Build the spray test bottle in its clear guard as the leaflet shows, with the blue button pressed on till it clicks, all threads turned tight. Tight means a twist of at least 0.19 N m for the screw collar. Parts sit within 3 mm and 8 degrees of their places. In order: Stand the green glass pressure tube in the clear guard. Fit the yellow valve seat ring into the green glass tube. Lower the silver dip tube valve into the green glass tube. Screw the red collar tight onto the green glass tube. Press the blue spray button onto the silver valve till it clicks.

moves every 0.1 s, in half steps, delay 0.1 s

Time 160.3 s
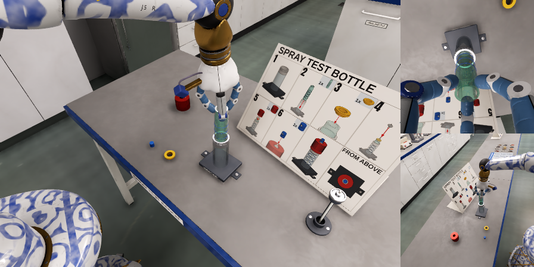C545 R511599362509599512491489599027t500478646i518510645m481511645e439521310

R500574500
R498558500
R498540498
R500524500
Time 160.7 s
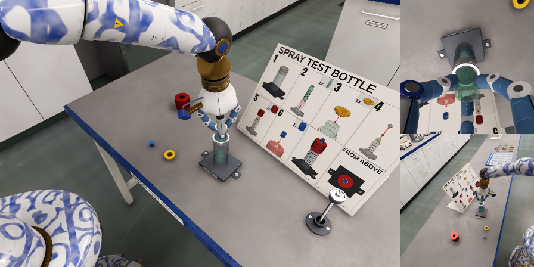C545 R511613362509599512491489599027t500478646i518510645m481511645e442523311

R500516500
R500508500
hold
hold
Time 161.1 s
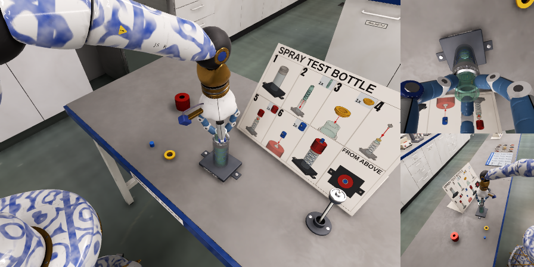C545 R511616362509599512491489599027t500478646i518510645m481511645e443524312

R500500500500498500500t500505498i494497497m507496497
Rt500501500i499500500m501500500
R500500500500498500500t500499500i501500500m499500500
Rt500498500i501501500m499501500
Rt500497500i502501500m499501500
